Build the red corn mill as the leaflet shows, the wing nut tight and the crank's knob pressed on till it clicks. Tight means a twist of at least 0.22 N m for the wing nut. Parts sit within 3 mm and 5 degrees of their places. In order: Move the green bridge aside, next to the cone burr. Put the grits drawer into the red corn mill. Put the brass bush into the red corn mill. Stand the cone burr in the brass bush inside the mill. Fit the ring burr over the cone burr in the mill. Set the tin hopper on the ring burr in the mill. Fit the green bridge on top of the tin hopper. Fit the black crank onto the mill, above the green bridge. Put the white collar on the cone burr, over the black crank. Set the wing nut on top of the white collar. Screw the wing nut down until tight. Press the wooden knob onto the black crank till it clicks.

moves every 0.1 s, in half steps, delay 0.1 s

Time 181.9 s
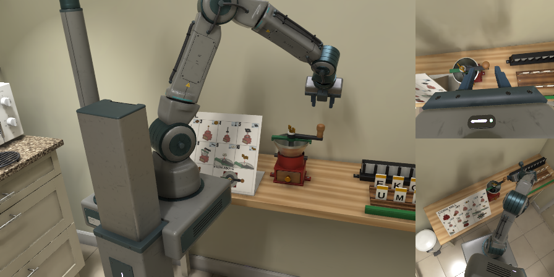C523 R593598546518578559594504465045e506509505

R500500500
hold
hold
hold
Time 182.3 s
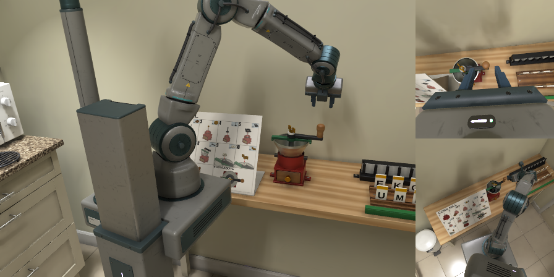C523 R593598546518578559594504465045e506509505

hold
hold
hold
hold
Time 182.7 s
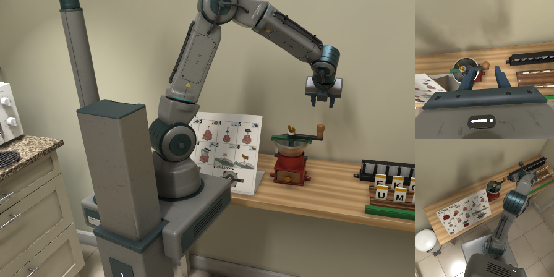C523 R593598546518578559594504465045e506509505

done
